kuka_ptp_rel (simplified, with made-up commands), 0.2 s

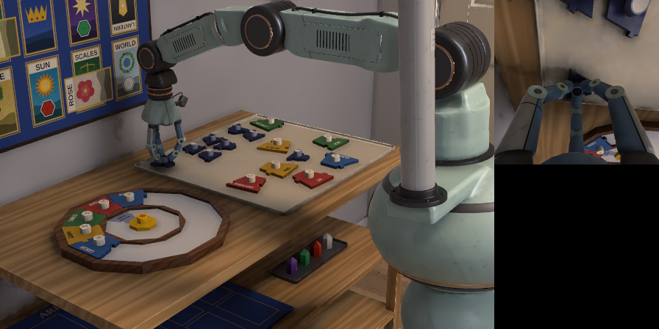R joints 0 77 31 0 66 -157, 697 5 35, 1 0 -100, -93 37 -1, 14, tips 0 -14 146, 13 8 146, -14 8 146. Torso joints 310. Base. Camera -551 1220 707, 58 -72 -37, -78 -63 -1

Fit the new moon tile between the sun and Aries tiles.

PTP_REL {A1 -0.71, A2 -4.06, A3 5.74, A4 -0.09, A5 -1.68, A6 0.75}
GRIP(0.0)
